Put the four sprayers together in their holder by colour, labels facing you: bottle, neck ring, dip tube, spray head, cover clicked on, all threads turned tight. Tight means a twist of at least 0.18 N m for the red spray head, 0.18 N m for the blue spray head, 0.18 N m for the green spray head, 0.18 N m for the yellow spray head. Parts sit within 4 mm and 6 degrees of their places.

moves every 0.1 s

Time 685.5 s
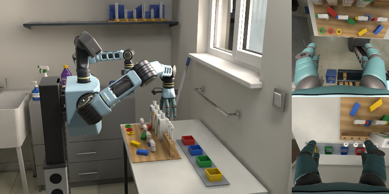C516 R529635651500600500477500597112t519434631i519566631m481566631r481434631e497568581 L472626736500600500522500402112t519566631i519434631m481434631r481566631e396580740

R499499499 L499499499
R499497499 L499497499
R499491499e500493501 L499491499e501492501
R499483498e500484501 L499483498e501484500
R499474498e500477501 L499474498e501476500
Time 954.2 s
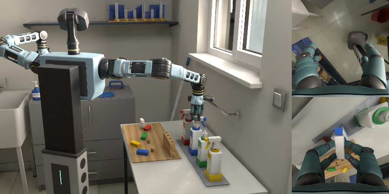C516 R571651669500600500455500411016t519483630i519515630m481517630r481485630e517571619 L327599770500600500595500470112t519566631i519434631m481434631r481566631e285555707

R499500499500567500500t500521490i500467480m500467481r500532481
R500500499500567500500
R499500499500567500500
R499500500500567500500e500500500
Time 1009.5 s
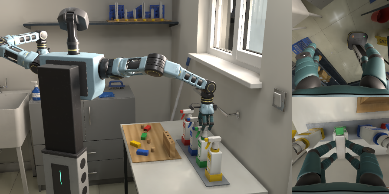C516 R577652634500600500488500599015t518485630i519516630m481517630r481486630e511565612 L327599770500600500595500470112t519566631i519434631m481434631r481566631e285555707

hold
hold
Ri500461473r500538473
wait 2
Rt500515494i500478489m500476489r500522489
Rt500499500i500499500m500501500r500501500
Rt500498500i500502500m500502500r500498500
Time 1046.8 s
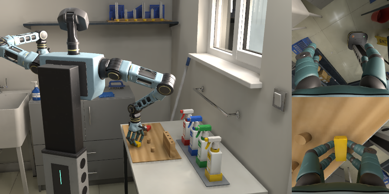C516 R483699694500600500433500426023t518481629i519520631m481521630r481482630e526598651 L327599770500600500595500470112t519566631i519434631m481434631r481566631e285555707

R511459496500498500500
R521447494500497500500
R532440491500495500500
R541439488500493500500
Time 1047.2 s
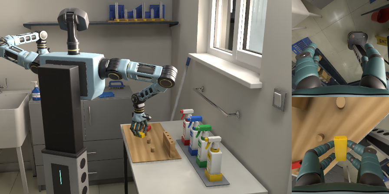C516 R490681692500600500435500424023t518481629i519520631m481521630r481482630e527586642 L327599770500600500595500470112t519566631i519434631m481434631r481566631e285555707

R548442484500491500500e482448446
R552446482500490500500
R555450479500490500500
R557453476500489500500
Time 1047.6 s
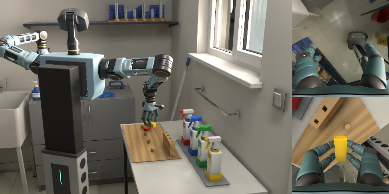C516 R508663685500600500445500417023t518481629i519520631m481521630r481482630e520568624 L327599770500600500595500470112t519566631i519434631m481434631r481566631e285555707

R559455473500489500500
R559457470500488500500e467477466
R559460467500488500500
R559463464500487500500t500531483m500454466
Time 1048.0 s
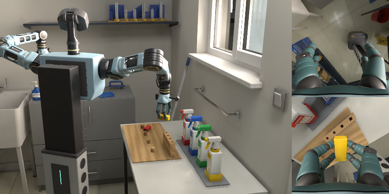C516 R528649675500600500457500410023t518481629i519520631m481521630r481482630e508559612 L327599770500600500595500470112t519566631i519434631m481434631r481566631e285555707

R558467460499487500500
R557470457499486500500e482497485
R556474452499486500500e486501487
R555478449500486500500e489504489
